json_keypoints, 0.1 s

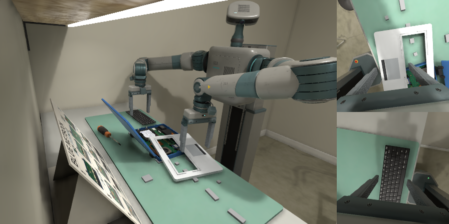R 463 -315 49, 0 0 -100, -100 -2 0, 102. L 444 178 55, 2 -3 -100, 98 -18 3, 113. Base. Camera 955 699 462, -54 -77 -34, -83 55 6
{"right": {"points": [462.7, -314.7, 169.0, 524.1, -313.6, 49.2, 401.9, -315.7, 48.8]}, "left": {"points": [441.6, 182.1, 175.1, 509.5, 166.4, 56.9, 378.5, 189.8, 53.5]}, "base": [0.0, 0.0, 0.000]}

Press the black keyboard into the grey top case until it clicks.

{"right": {"points": [462.4, -313.8, 169.3, 523.8, -312.8, 49.5, 401.6, -314.9, 49.1]}, "left": {"points": [439.4, 186.3, 157.1, 509.5, 167.5, 40.7, 378.6, 190.8, 34.2]}, "base": [0.0, 0.1, 0.000]}
